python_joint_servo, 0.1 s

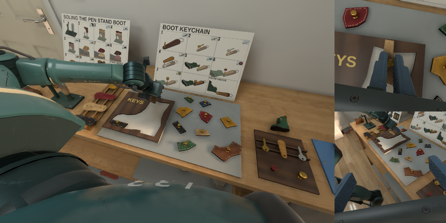R joints 71 108 -54 126 -15 63 -68, 300 -248 373, 20 91 -36, 98 -20 3, 110. L joints 68 75 -84 120 -136 63 67, 479 346 87, 57 11 -82, 18 -98 -1, 10. Torso joints 397. Base. Head 32 47. Camera 97 42 504, 58 36 -73, 53 -85 0
right.servo_j([1.234, 1.883, -0.949, 2.208, -0.260, 1.103, -1.182])
right.gripper.move(0.110)
left.servo_j([1.186, 1.303, -1.470, 2.099, -2.376, 1.105, 1.178])
left.gripper.move(0.010)
torso.move(0.397)
base.move(0.000, 0.000, 0.000)
head.move(0.561, 0.823)

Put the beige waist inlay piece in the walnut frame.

left.servo_j([1.164, 1.438, -1.481, 2.146, -2.273, 0.896, 0.876])
left.gripper.move(0.000)
